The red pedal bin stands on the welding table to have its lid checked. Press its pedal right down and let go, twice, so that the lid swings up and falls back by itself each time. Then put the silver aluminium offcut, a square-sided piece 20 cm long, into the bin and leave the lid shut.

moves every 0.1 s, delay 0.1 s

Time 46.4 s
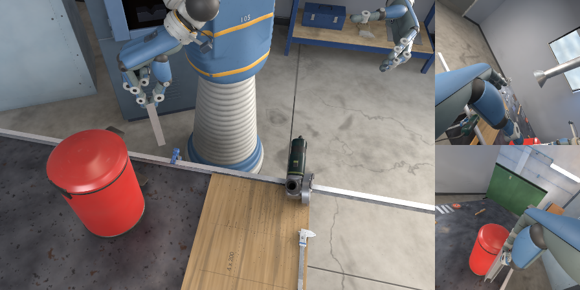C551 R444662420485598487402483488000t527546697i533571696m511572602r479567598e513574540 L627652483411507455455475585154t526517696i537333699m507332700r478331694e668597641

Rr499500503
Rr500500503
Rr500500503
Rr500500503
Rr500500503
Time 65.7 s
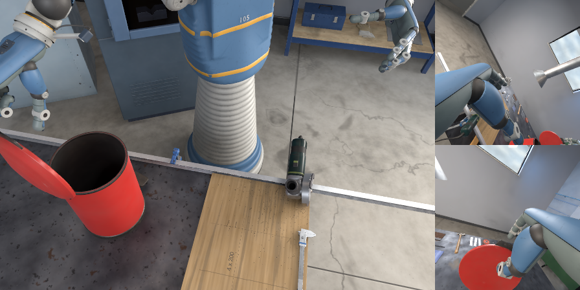C551 R378646380486591461445460427058t527517698i527632699m511570619r482565606e441562530 L626652482411507455454475585154t526517696i537333699m507332700r478331694e668597641

R521508537
R524503541
R525503543
R527505545i499500500
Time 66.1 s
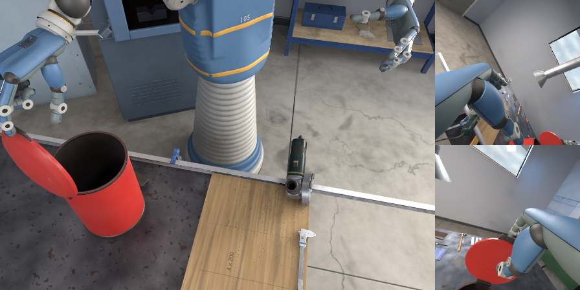C551 R385648391485590459445458428058t527517698i527632699m511570619r482565606e458559534 L627652483411507455455475585154t526517696i537333699m507332700r478331694e668597641

R529507548i499500501
R530508552
R532507555502499500500i500499501e546497527
R532500560500498501500e549498534
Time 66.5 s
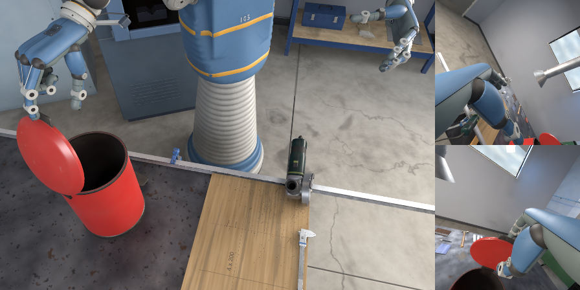C551 R395650407484589458445457428058t527518698i526632700m511570619r482565606e475558542 L626652482411507455455475585154t526517696i537333699m507332700r478331694e668597640

R532493564499497502500
R531486567498497503500i500500499
R529484566498497503500
R526486559499497503500
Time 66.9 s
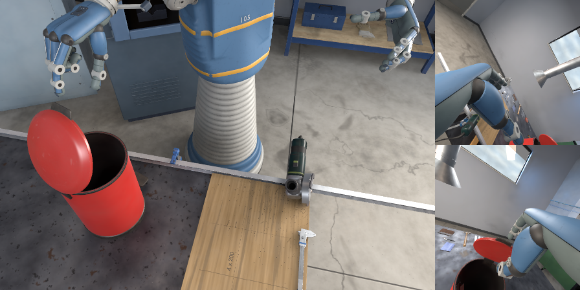C551 R405646427482586453450451429057t527518698i526631700m511570619r482565606e495558557 L627652483411507455455475586154t526517696i537333699m507332700r478331694e668597640

R521490548500497502500
R513495531
hold
R500500505502499499500
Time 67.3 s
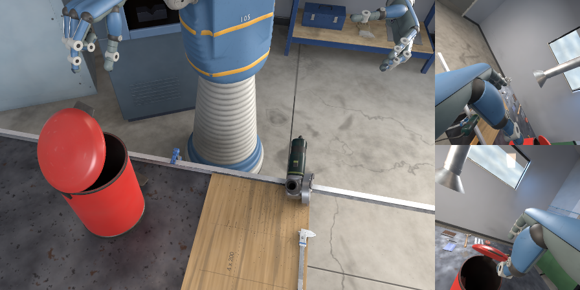C551 R411642439480585451453448429057t527518698i526632699m511570619r482565606e501559569 L627652483411507455455475585154t526517696i537333699m507332700r478331694e668597640

hold
R498500501
hold
hold
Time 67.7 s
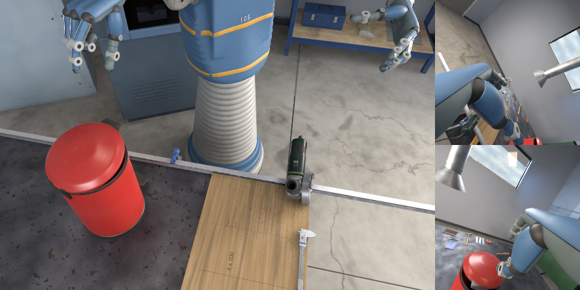C551 R411643439481586452453449428057t527518698i526632699m511570619r482565606e499558571 L627652482411507455455475585154t526517696i537333699m507332700r478331694e668597640

hold
hold
hold
hold
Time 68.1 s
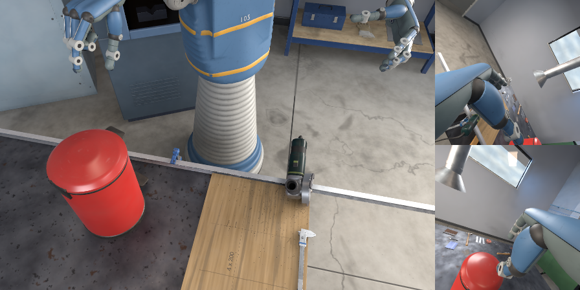C551 R411643439481586452453449428057t527518698i526632699m511570619r482565606e499557571 L627652483411507455454475585154t526517696i537333699m507332700r478331694e668597640

R499499501
hold
hold
hold
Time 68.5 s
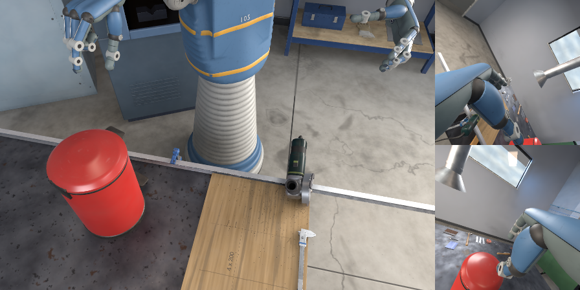C551 R411643439481586452453450428057t527518698i526632699m511570619r482565606e499557571 L627652483411507455455475585154t526517696i537333699m507332700r478331694e668597640

hold
hold
hold
hold
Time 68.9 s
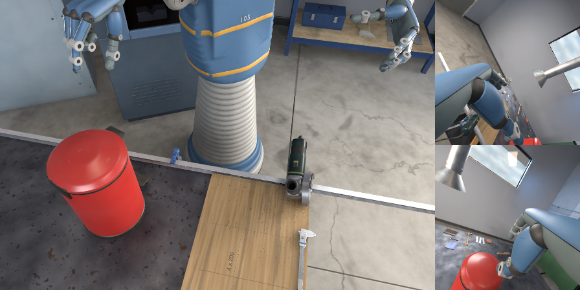C551 R411643439481586452453450428057t527518698i526632699m511570619r482565606e499557571 L627652483411507455455475585154t526517696i537333699m507332700r478331694e668597640

done
